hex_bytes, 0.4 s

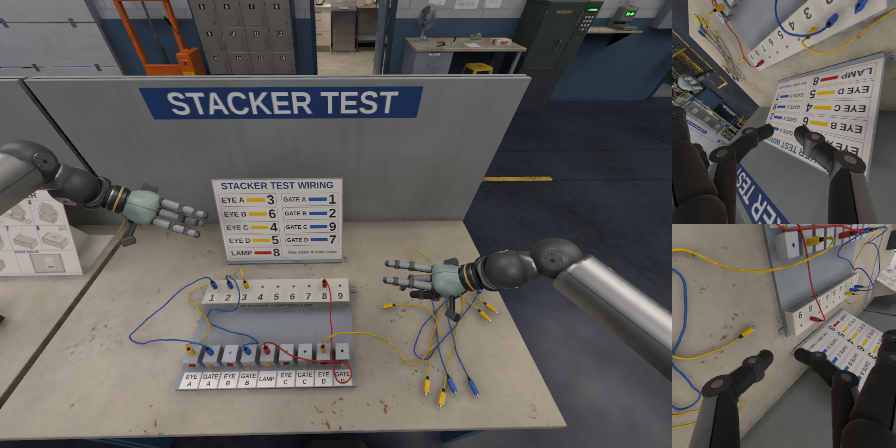R 194 605 356, -64 73 23, -74 -67 9, 24, tips 0 -22 145, 23 103 129, 0 20 147, -23 102 130. L -364 476 478, 72 65 22, -62 49 61, 23, tips 0 21 145, 23 -102 129, 0 -19 147, -23 -99 133. Base. Head 0 45. Camera 790, 0 71 70, 100 0 0

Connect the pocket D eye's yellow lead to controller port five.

7A577092585F8E9B6DD02800800800800800800800800800800800800800800800800800800D17800800800800800800800800800800800800800800800800800
